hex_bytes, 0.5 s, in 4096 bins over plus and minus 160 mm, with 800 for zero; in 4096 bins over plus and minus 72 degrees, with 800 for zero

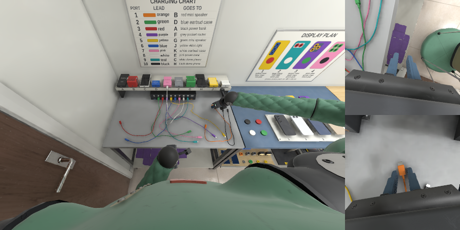R 327 734 606, -19 88 43, 92 0 40, 25. L 9 706 212, 13 94 30, 6 30 -95, 21. Base. Head -9 54. Camera 1551, 0 81 58, 100 0 0

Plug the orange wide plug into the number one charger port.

82F803796800800800FFF800800800800800800CF1800800800800800
